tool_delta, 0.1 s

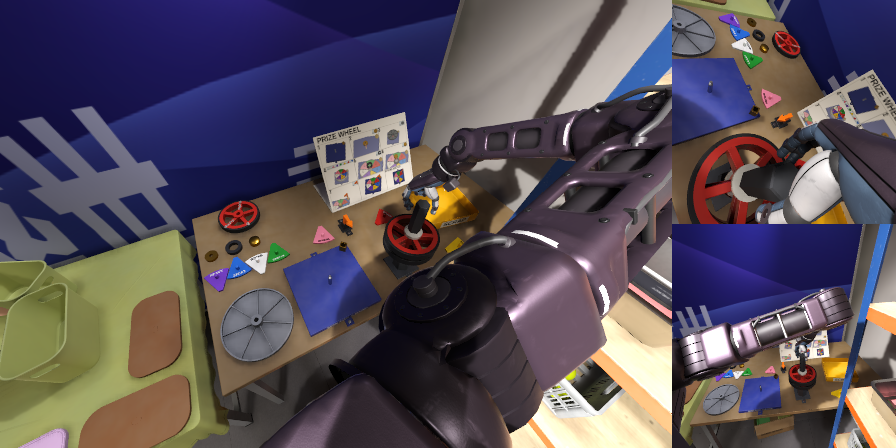R 222 473 452, 22 96 -17, -77 27 58, 49, tips 12 8 104, 20 70 105, 5 70 105, -8 34 55, -18 33 50. Base. Head -48 50. Camera 758, 0 77 64, 100 0 0

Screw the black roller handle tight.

R502501500505482442499t500500500i500501500m500500500r500500500l500500500 B500500500
